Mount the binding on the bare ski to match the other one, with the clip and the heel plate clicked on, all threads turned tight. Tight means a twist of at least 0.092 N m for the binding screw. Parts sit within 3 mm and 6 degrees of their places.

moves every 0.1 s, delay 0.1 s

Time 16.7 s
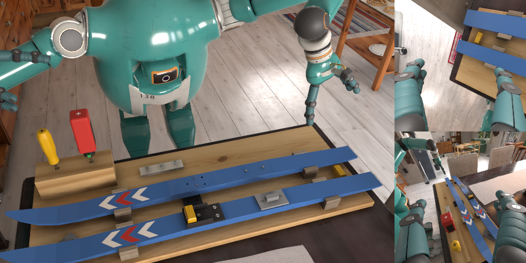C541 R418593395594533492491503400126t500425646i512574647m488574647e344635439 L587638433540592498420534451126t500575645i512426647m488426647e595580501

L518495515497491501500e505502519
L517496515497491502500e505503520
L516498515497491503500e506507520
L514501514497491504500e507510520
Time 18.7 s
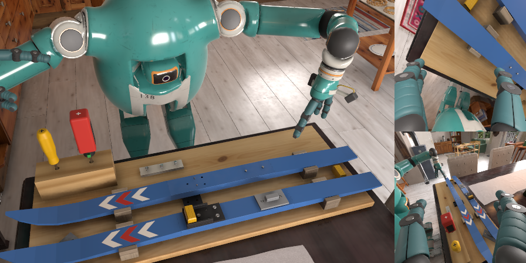C541 R418593395594533492491502400126t500425646i512574647m488574647e344635439 L575658437484599497434487426126t500575645i512426647m488426647e606618509

L458505481501509506500e494512465
L458503481501509504500e491509461
L459501481501508501500e489505461
L460499483501508499500e487502460
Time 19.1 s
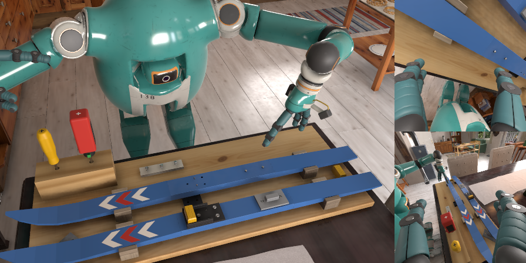C541 R418593395594533492491502400126t500425646i512574647m488574647e344635439 L556659429477597502426484435126t500575645i512426647m488426647e603624493

L460498485501508497500e485498460
L461497486500508496500e483494461
L463495487500508494500e482490463
L465495490500508493500e480488463
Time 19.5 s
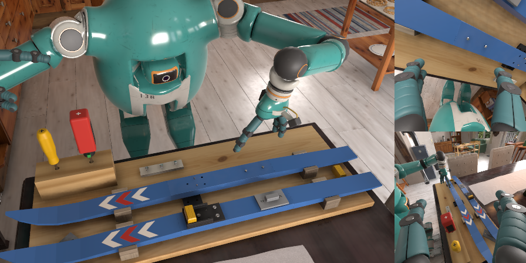C541 R418593395594533492491502400126t500425646i512574647m488574647e344635439 L541659423482598505418488444126t500575645i512426647m488426647e596623475

L467494492499507492500e480486467
L469493494498507491500e478483469
L472492495498507490500e478481472
L476494496498506490500e478480475
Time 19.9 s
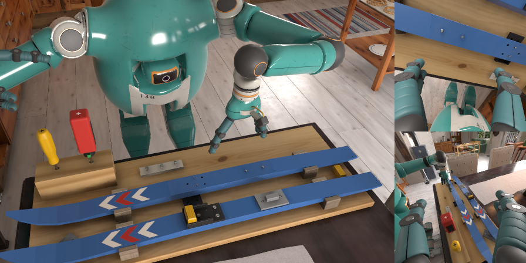C541 R418593395594533492491502400126t500425646i512574647m488574647e344635439 L526656419495600505411498454126t500575645i512426647m488426647e586617460

L478494497497505489500e477480477
L481493498496504489500e477480480
L484493498496504490500e479479484
L486493498496504490500e479478486
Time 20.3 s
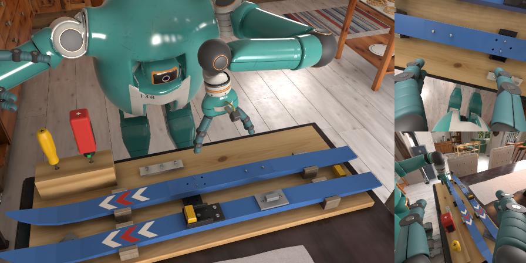C541 R418593395594533492491503400126t500425646i512574647m488574647e344635439 L516653418514599500409513461126t500575645i512426647m488426647e576608449

L488493498495503490500e481482488
L490494498495503491500e482484490
L492494499496503492500e482483492
L493494499496502492500e483484493
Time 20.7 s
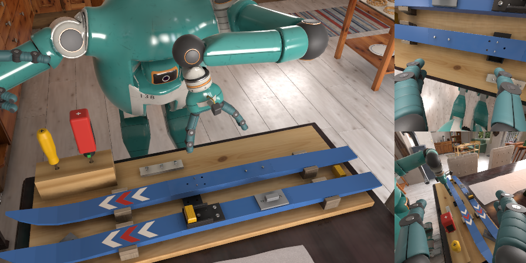C541 R418593395594533492491503400126t500425646i512574647m488574647e344635439 L511650417528595491410524465126t500575645i512426647m488426647e567599444

L495495499497501493500e487487495
L496496499497501495500e490488497
L497496499497501496500e491489498
L497497499498501496500
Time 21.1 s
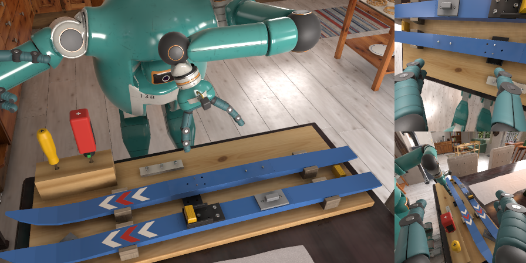C541 R418593395594533492491503400126t500425646i512574647m488574647e344635439 L509648416537592486411531465126t500575645i512426647m488426647e561593442

L498497499
L499499500499501499500
hold
L500500500
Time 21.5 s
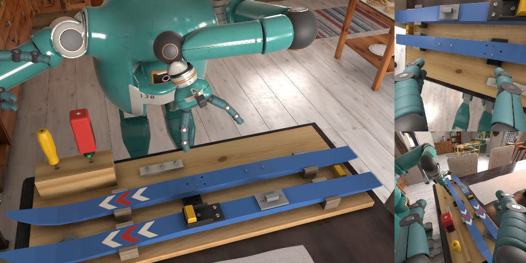C541 R418593395594533492491503400126t500425646i512574647m488574647e344635439 L509647416540590483412533466126t500575645i512426647m488426647e558591441

hold
hold
L500512500e498496501
L500524500e497491501
L500526500e495493500
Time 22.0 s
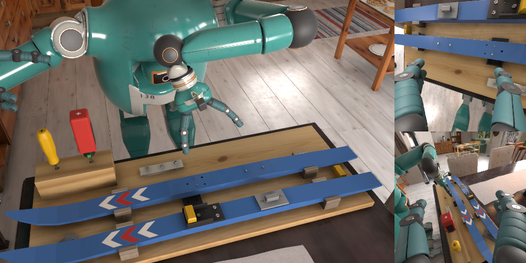C541 R418593395594533492491503400126t500425646i512574647m488574647e344635439 L509651416540590484412533465126t500575645i512426647m488426647e558590441

L500523500e496501498
L500518500
L500511499
hold
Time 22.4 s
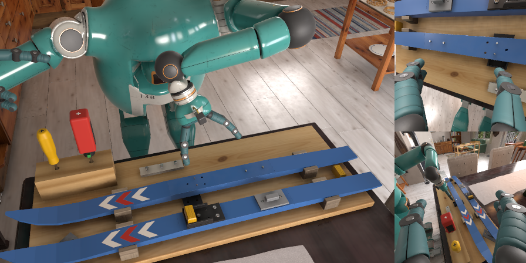C541 R418593395594533492491502400126t500425646i512574647m488574647e344635439 L509659416540590483412533465126t500575645i512426647m488426647e556590441

L500501500
hold
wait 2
L503512497501500500500
L506523495502500500500
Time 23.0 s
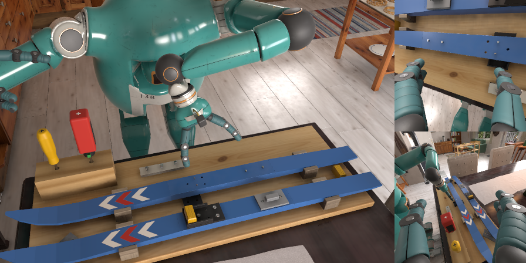C541 R418593395594533492491503400126t500425646i512574647m488574647e344635439 L509661416540590484412533466126t500575645i512426647m488426647e557591440

L505525494
L502521494
L501515496
L501509498
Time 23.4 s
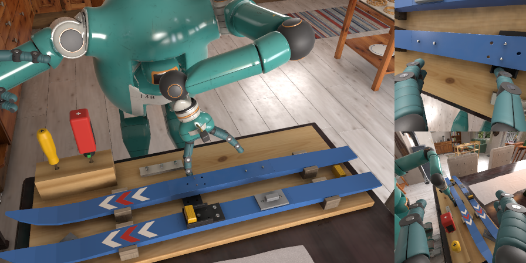C541 R418593395594533492491503400126t500425646i512574647m488574647e344635439 L511671414540590485412533466126t500575645i512426647m488426647e557597439

L501505499
hold
hold
L501502498506500500500
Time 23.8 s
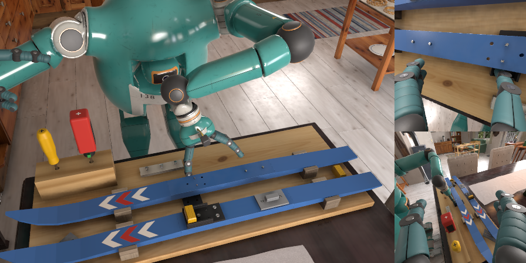C541 R418593395594533492491502400126t500425646i512574647m488574647e344635439 L511673413539591485412532466126t500575646i512426647m488426647e557599439

L502502499511500502500
L505502506510500501500
L508502515507500500500
L511502520506500500500
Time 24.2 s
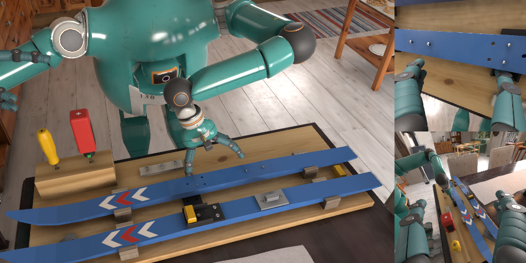C541 R418593395594533492491503400126t500425646i512574647m488574647e344635439 L511673413536593494411533469126t500576645i512426647m488426647e559599440

L511502522506500500500
L511502521506500500500t500497501
L511502521506500500500
L511502521506500500500e510497507
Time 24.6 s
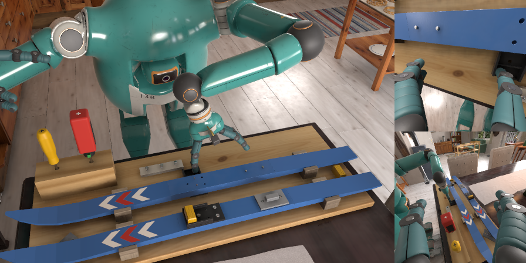C541 R418593395594533492491503400126t500425646i512574647m488574647e344635439 L516673422534594501410533472126t500577645i512426647m488426647e565599443

L510501521506500500500t500497502
L509501518506501499500t500496502
L507501514505501499500
L504502508503500499500
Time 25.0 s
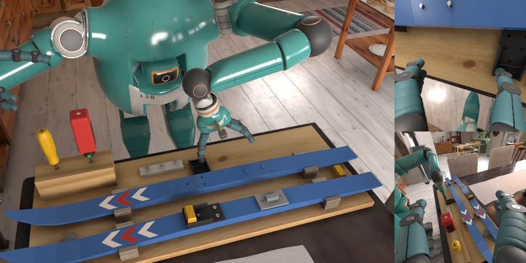C541 R418593395594533492491503400126t500425646i512574647m488574647e344635439 L519673429533594507409533474126t500576645i512426647m488426647e570598446

L502502504
Lt500497501
hold
L501501501
L501498501
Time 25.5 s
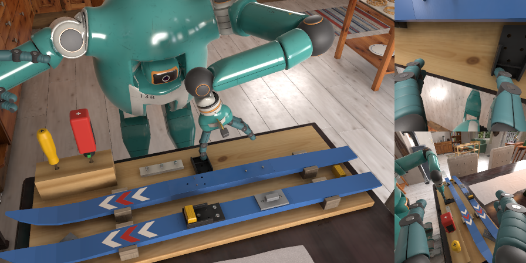C541 R418593395594533492491503400126t500425646i512574647m488574647e344635439 L521672432532594509409534475126t500575646i512426647m488426647e571599447

L501492501
L500483501t500499500
L498478500500500500500t500497499i500504500m500504500
L493484496499499504500t500490499i500512500m500512500
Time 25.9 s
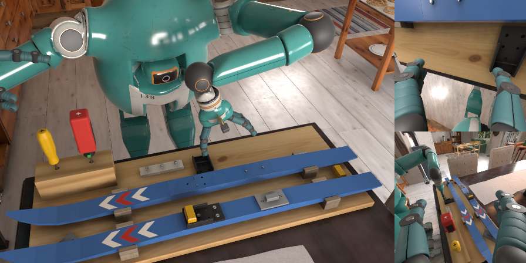C541 R418593395594533492491503400126t500425646i512574647m488574647e344635439 L521667432533594510409535476126t500572646i512426647m488426647e571597447

L488494492498497508500t500490499i500512500m500512500
L484503488496496510500t500491500i500511500m500511500
L480509487496495512500t500493500i500511500m500511500
L479512487496495513500t500494500i500511500m500511500
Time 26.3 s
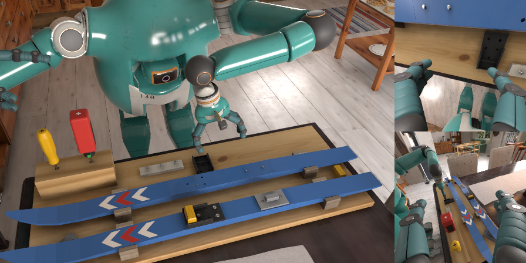C541 R418593395594533492491503400126t500425646i512574647m488574647e344635439 L515666428521598507407522470103t500561646i512441647m488441647e572596448

L480512487495496512500t500495500i500511500m500511500
L481512488495496511500t500494500i500511498m500511498
L484512490497496510500t500493499i500511493m500511493
L490511494498498506500t500492499i500511490m500511490
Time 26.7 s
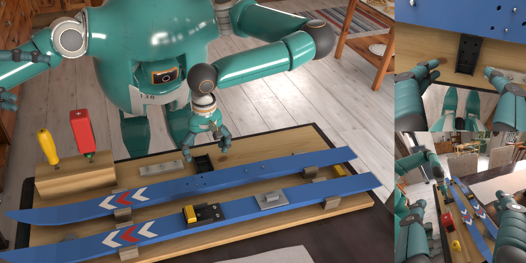C541 R418593395594533492491503400126t500425646i512574647m488574647e344635439 L505671423503600502407504463081t500554646i512455646m488455646e573601448

L496509498499499503500t500491497i500505493m500505493e500503500
L498506499t500491494i500502496m500502496
Lt500491491
Lt500492500i500505498m500505498
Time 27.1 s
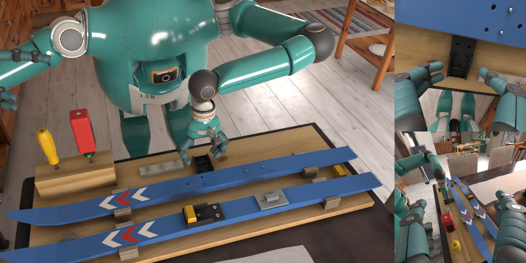C541 R418593395594533492491503400126t500425646i512574647m488574647e344635439 L503674422499600501408499461061t500542641i512463637m488463637e573604448

Lt500502503i500500499m500500499
Lt500499497
Lt500493497i500503500m500503500
Lt500498495i500499501m500499501
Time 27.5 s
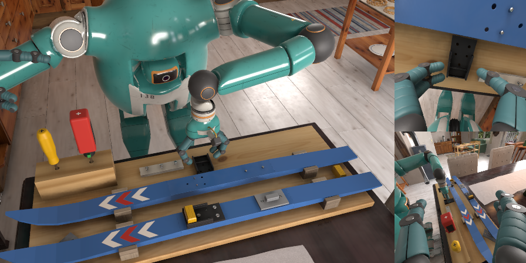C541 R418593395594533492491503400126t500425646i512574647m488574647e344635440 L503675422499600501408499461056t500538639i512464636m488464636e573604447

hold
L501501500t500503498
L501508501500501500500
L502515502
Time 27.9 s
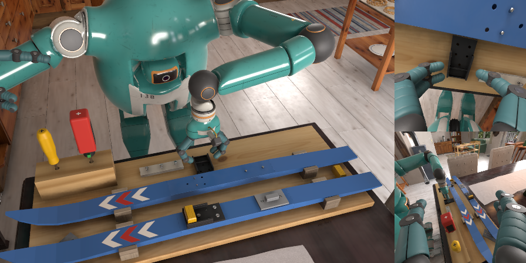C541 R418593395594533492491503400126t500425646i512574647m488574647e344635440 L503675422499600501408499462055t500537635i512464637m488464637e573604448

L501517501500501500500
L500515500
L500512500
L501508500
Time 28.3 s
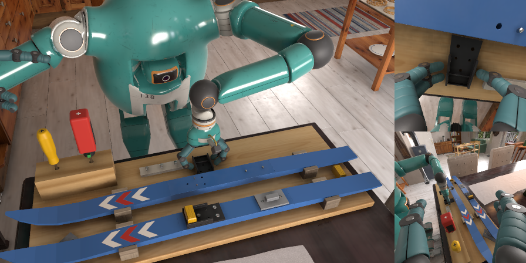C541 R418593395594533492491503400126t500425646i512574647m488574647e344635440 L504682422499600501407499463056t500537635i512464637m488464637e573608447

L501506500t500498498i500504495m500504495
Lt500495494i500505494m500505494
Li500505495m500505495
Li500504498m500504498
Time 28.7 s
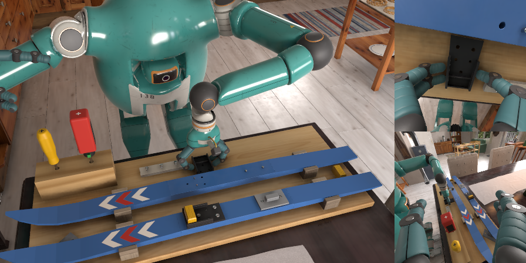C541 R418593395594533492491503400126t500425646i512574647m488574647e344635440 L503683422498600501407499463049t500534631i512468631m488468632e573609447

L500500500500500500500t500501502i500505500m500499500
Lt500503505i500505500
Li500505500
Lt500498500i500501499m500502499
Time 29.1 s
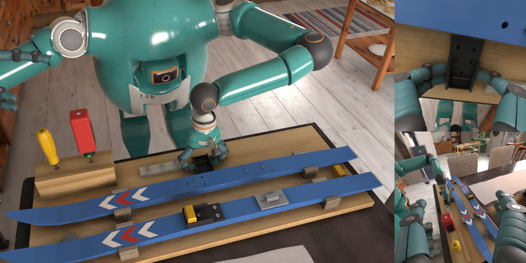C541 R418593395594533492491503400126t500425646i512574647m488574647e344635439 L504683422498600501407499463047t500534631i512472631m488468631e573609447

Lt500496498i500501499m500504499
L500502500t500494497i500503498m500506498
hold
Lt500495498i500505499m500505499
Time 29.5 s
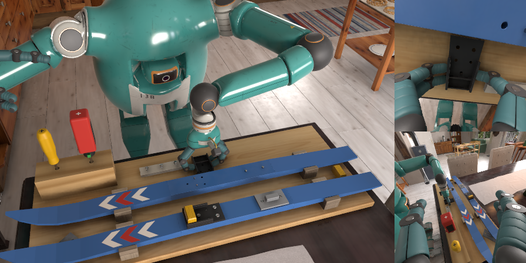C541 R418593395594533492491503400126t500425646i512574647m488574647e344635440 L504683422498600501407499463044t500533631i512472630m488470630e573609447

hold
hold
L500489501i500504499m500504499
L499478502500499500500
